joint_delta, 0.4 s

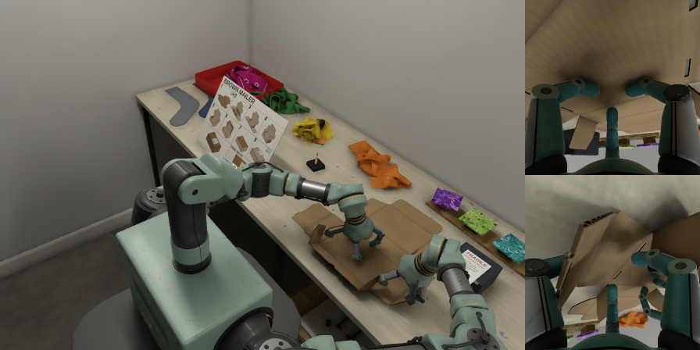R joints 84 33 -94 80 -104 76 113, 599 -125 31, 7 35 -93, -1 94 35, 65, tips 0 -44 141, 33 19 140, -33 19 141. L joints 71 17 -76 79 -147 92 122, 632 30 8, 29 -17 -94, 4 99 -16, 40, tips 0 28 133, 24 -14 133, -24 -14 133. Torso joints 329. Base. Camera -149 -433 984, 48 61 -63, 80 -60 3

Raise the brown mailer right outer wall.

R485508567506572479478494t500508499i500500500m500500500 L487500501496499488502502t500500502i503503502m500500500 T501 B500500500
